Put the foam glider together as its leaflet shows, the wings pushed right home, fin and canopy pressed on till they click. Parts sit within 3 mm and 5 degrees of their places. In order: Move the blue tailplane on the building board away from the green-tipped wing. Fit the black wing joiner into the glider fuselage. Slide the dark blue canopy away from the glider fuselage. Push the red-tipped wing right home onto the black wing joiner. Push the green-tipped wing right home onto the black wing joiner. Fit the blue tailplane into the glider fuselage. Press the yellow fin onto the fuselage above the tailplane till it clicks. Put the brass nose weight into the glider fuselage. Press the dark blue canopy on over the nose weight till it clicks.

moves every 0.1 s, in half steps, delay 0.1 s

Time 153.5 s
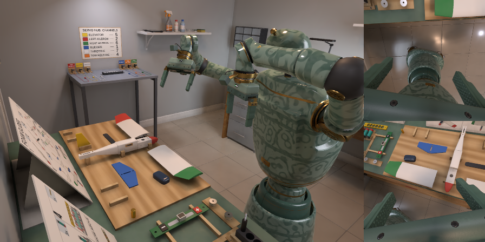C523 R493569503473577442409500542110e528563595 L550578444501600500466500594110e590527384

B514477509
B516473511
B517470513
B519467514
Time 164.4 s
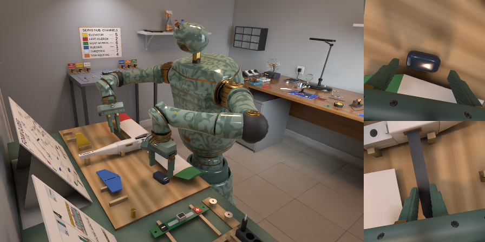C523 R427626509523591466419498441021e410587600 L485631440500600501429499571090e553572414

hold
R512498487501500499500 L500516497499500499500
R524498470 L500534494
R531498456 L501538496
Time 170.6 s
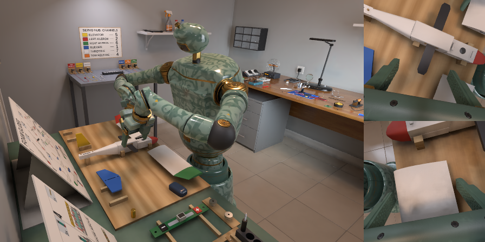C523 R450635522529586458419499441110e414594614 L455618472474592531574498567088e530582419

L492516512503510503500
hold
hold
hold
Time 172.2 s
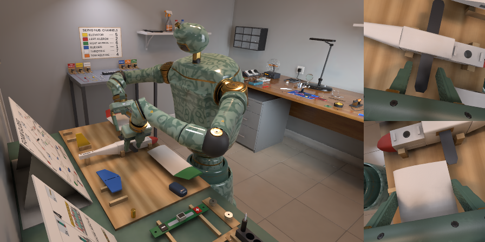C523 R437625516529586459419499441093e412589611 L452628476475591534581500559044e528590421

R429520469
R446528476
R464524484
R478516491500502503500
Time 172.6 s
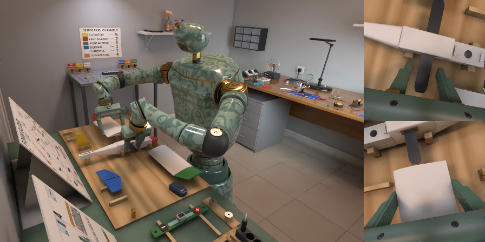C523 R423628509530586459419499441093e411590605 L452628476475591534581500559044e528590421

hold
hold
hold
L500500500500500500460
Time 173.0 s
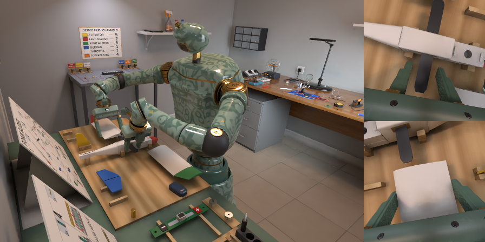C523 R421630509528586458419499442093e411591604 L452628476475591534581500559044e528590421

L500500500500500500460
L501498501500500500474
hold
hold
L501500499
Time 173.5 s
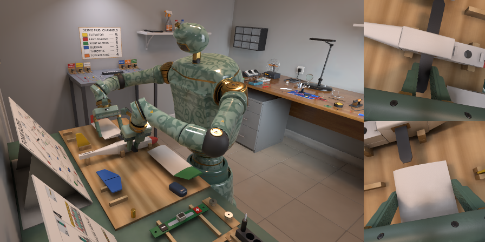C523 R422630509528586458419499442093e411591604 L452628476475591534581500559021e528590421

hold
hold
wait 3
R507498493
R513496485
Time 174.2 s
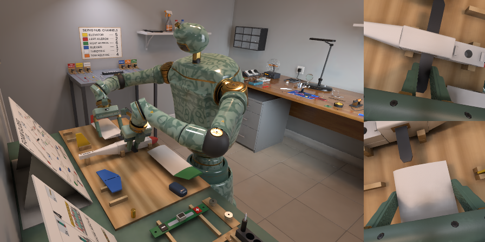C523 R422630509528586458419499442093e411591604 L452628476475591534581500559021e528590421

R516496482
R516498482
R509498490
R503498497
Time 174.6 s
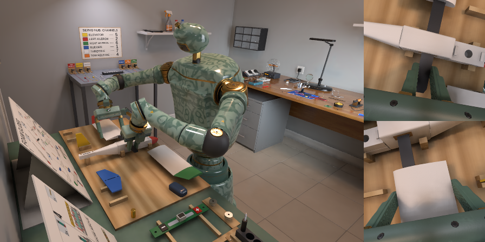C523 R424630505528586458419499442093e411592600 L452628476475591534581500559021e528590421

hold
hold
R510498485
R521498470
R527500463
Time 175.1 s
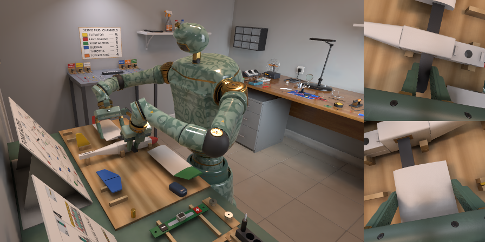C523 R425629504528586458419499442093e410592598 L452628476475591534581500559021e528590421

R529500461
R524498467
R517498478
R513498485
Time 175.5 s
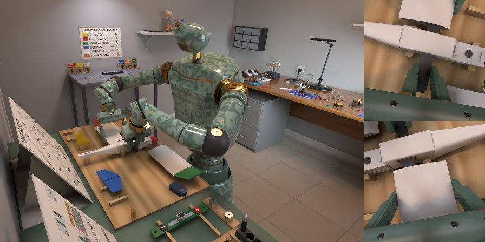C523 R431629496529586459419499442093e410592590 L452628476475591534581500559021e528590421

R511498488
hold
hold
hold
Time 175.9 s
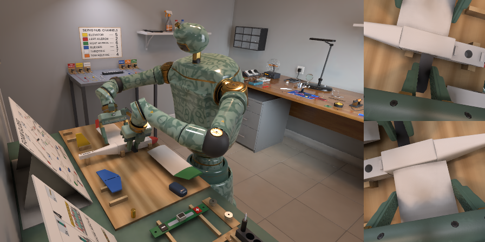C523 R433629493528587459419499442093e410593588 L452628476475591534581500559021e528590421

L501498501500500500540
L501498501500500500540
L500498500500500500540
L500500500500500500540
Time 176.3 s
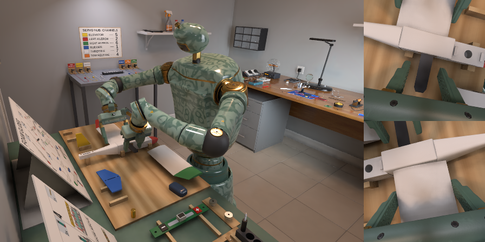C523 R433629493528586458419499442093e410593588 L452628476475591534581500559062e528590421

L501500501500500500535
hold
hold
hold
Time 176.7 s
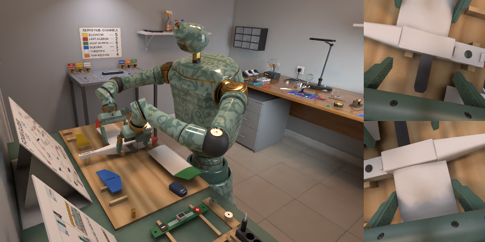C523 R433629493528586458419499442093e410593588 L452628476475591534581500559110e528590421

L506490500
L516478500501500501500
L537472503503500503500
L565476505504500504500
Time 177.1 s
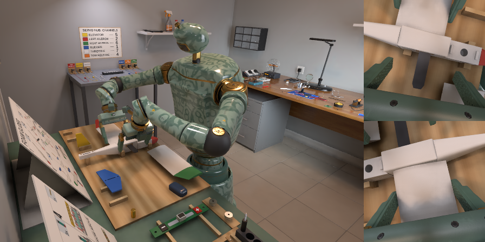C523 R433629493529586458419499442093e410593588 L455626476474590535581500559110e529589421

L587480505506500505500
L597482505507502504500
L591486506507502504500
L578488505506502502500
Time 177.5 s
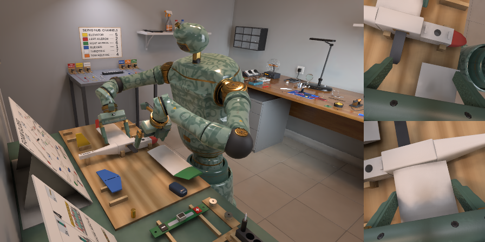C523 R433629493528586458419499442093e410593588 L475621477471587539581501559110e550586416

L557498505504502501500
L531514504
L514518502
hold
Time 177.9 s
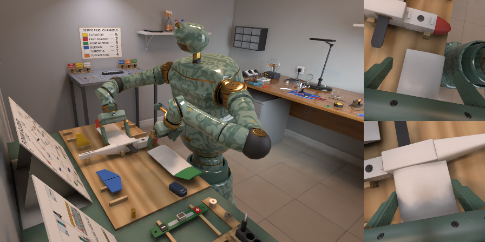C523 R433629493528586458419499442093e410593588 L483623478470586541581500559110e558586415

L503502500
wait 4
L500500500
hold
hold
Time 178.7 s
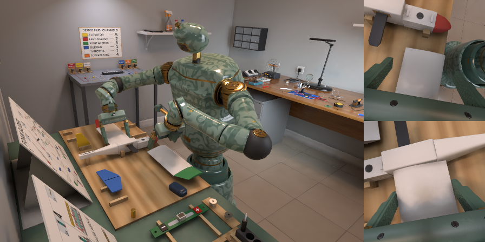C523 R433629493528586458419499442093e410593588 L483623478471586541581500558110e559587415

hold
L500518500
L500538500
L501544501
L501542501501500501500
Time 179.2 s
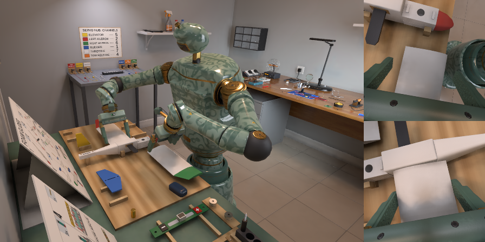C523 R433629493528586458419499442093e410593588 L483627478471586541581500558110e559589416

L500536500
L501528499500500500500
L503516500
hold
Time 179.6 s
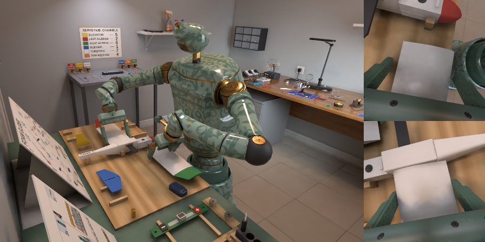C523 R433629493528586458419499442093e410593588 L483635478470586542581500558110e561593417

hold
hold
L500498500500500500480
hold
hold
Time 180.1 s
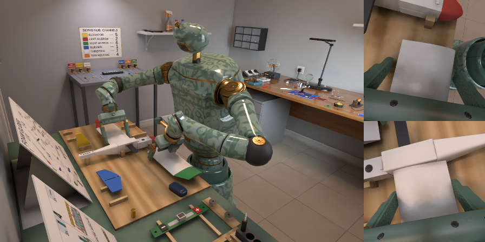C523 R433629493528586458419499442093e410593588 L483636478471586542581500558098e561593417

hold
L500488500
L500468500
L494454495
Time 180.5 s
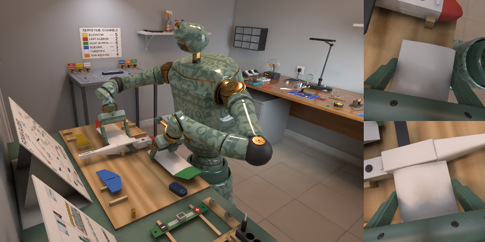C523 R433629493528586458419499442093e410593588 L483635478470586542581500558093e561593417

L482452481
L467462462
L451480446501500501500
L442494436
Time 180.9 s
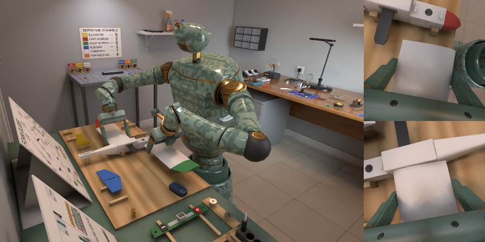C523 R433629493528586458419499442093e410593588 L478626472471586542581499558093e557588416

L439500430501498501500
L444504437
L454514449
L470524468
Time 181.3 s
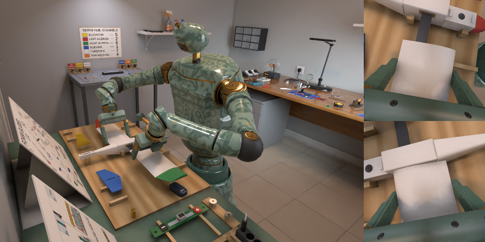C523 R433629493528586458419499442093e410593588 L466626460470585543581499558093e552589416

L485530484
L497524495
hold
hold
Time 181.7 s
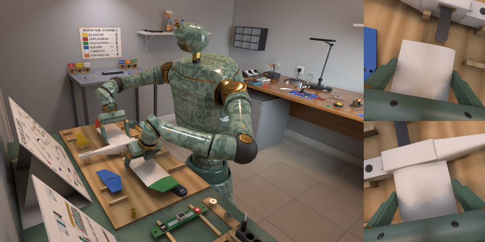C523 R433629493528586458419499442093e410593588 L462631455470585543581499559093e550592417

hold
hold
L495500509
L488500519501502501500
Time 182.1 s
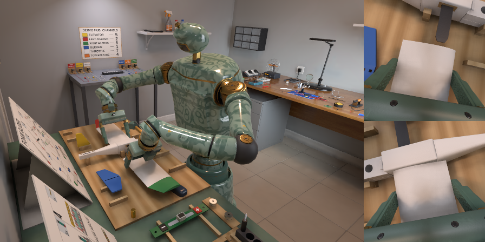C523 R433629493528586458419499442093e410593588 L462631455470585542581499559093e550592417

L486498522
L488498519
L492498512
hold
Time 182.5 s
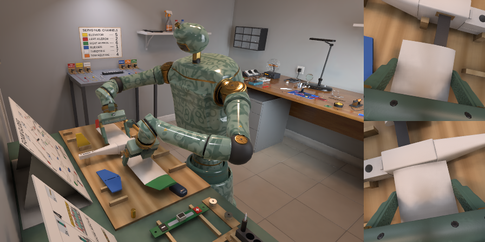C523 R433629493528586458419499442093e410593588 L459631459470585543581499558093e546593417

hold
hold
L490498515
L479496530
L471496539497498500500
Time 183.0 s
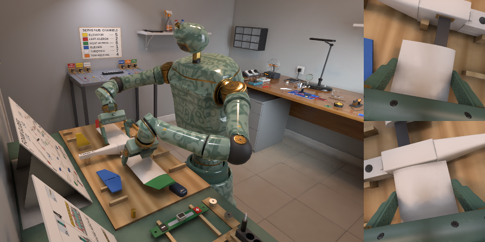C523 R433629493528586458419499442093e410593588 L458631460470585543581499558093e544593418

L471498541
L477498535500500500500
L484498524
L490498515
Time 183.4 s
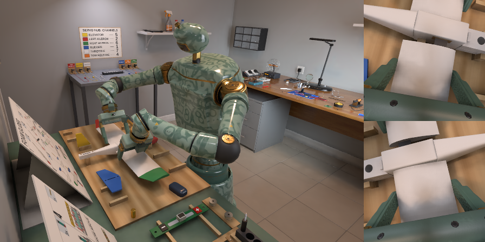C523 R433629493528586458419499442093e410593588 L452631468470585542581500559093e536594420

L492498512
hold
hold
hold
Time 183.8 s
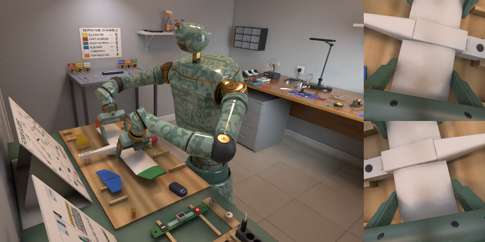C523 R433629493528587459419499442093e410592588 L450631471470585542581500559093e534594420

R503500497500498500517 L500500503501500501517
hold
R501500501500500500500
R501498501
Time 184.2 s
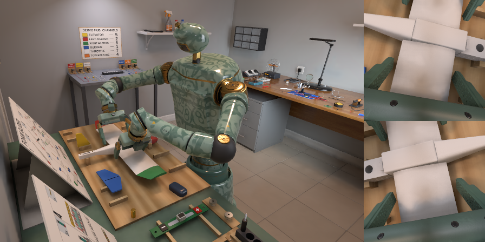C523 R433630493529587459419499441110e410593587 L450631471469585543581500559110e534594421

R500484500 L501486501
R500462500 L501464501
R494450500500508500500 L498452490497500497500
R483448495501520501500 L495458472491500495500
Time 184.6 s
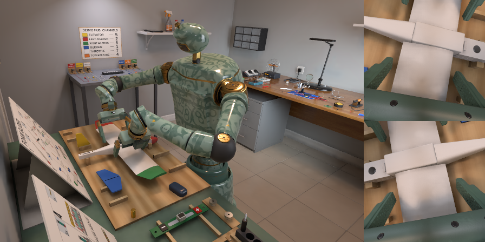C523 R433626493529587459419499441110e410591587 L450628471469585543581500559110e533593420

R470460492503536503500 L490474445487500491500
R457474488504554504500 L484490416481500486500
R447482488506562505500 L478500398475502480500
R447484488507564504500 L478502392472502480500
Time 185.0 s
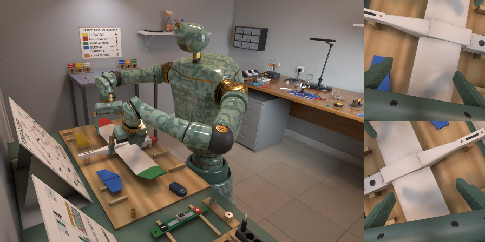C523 R425617491513588454405498470110e408582586 L447622457477592533581499558110e528583420

R445486489506566502500 L480502396473500482500
R447486490506566502500 L483502408476500484500
R448484492507564501500 L487508433481500488500
R448484492507564501500 L492520461487500494500
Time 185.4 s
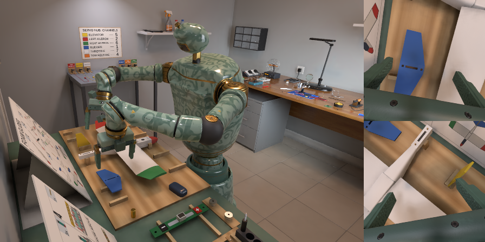C523 R415614489493590457401498512110e408576583 L443623438489598518582499558110e521579422

R450484493506566500500 L496522483
R450484493507566498500 L500512494
R454484494507562498500
R459488495506556500500
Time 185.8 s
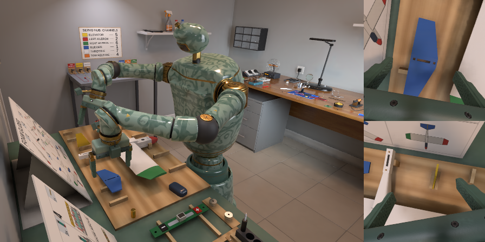C523 R404611487476592469418497557110e410568575 L442626432492599513582500558110e519579424

R469498496504542498500
R480510498501526499500
R492516501500514500500
hold
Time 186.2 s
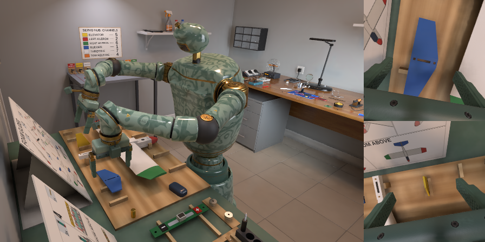C523 R397611486469593481440496580110e412564568 L442626432491599512582500558110e519579424

hold
hold
R501498501500500500460 L501520501500500497470
R501498501500500500460 L501542501
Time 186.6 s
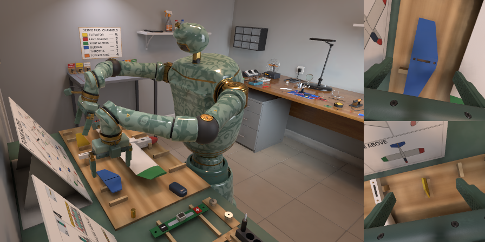C523 R396612486469593482442496581110e412564568 L442626432491599512582500558110e519579424

R500500500500500500460 L500546500
R500500500500500500460 L500536500
R501498501500500500466 L501520501
hold
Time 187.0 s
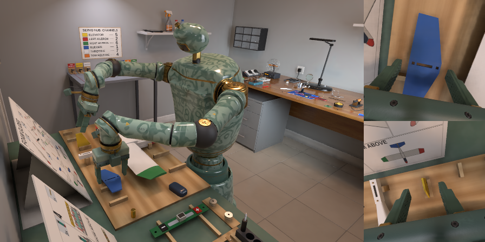C523 R396613486469593482442496581036e412565568 L442635432493599513582499558080e519584425

hold
hold
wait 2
L500498500500500500474
hold
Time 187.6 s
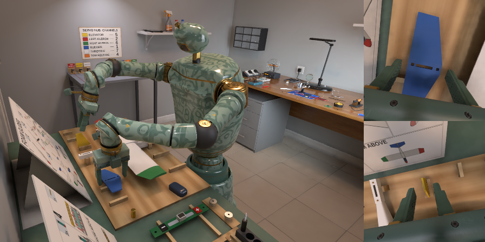C523 R396612486469593482442496581032e412564568 L442636432493599512582499558080e519585425

hold
hold
L499488504
L492468509
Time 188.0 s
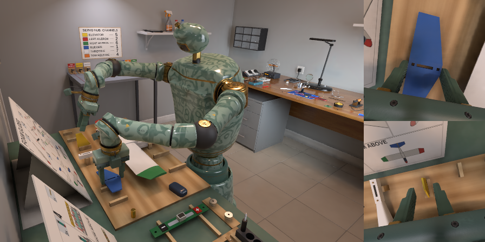C523 R396612486469593482442496581032e412564568 L442635432493599512582499558059e518584425

L477448523501500501500
L458438538504500504500
L444444552505500507500
L433458561505498507500
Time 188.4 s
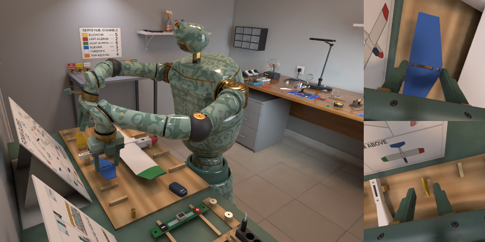C523 R396612486469593482442496581032e412564568 L434624440490598515582499558059e511578429

L428474567505498507500
L425488567506500508500
L429496562506500508500
L438502558505500507500
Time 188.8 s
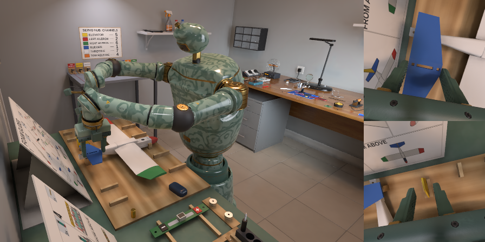C523 R396612486469593482442496581032e412564568 L420620452487597519581500558059e501577437

L454506542503500505500
L473516524
L489518509
hold
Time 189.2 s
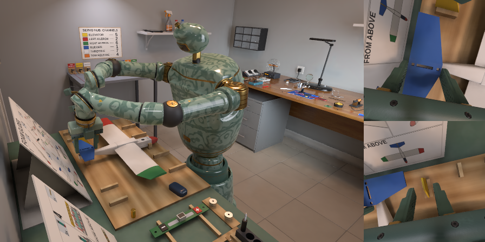C523 R396612486469593482442496581032e412564568 L411623460484596521581501558059e492577447

hold
hold
hold
R501518501 L503506500503500500500
R502536504 L504510501504500498500
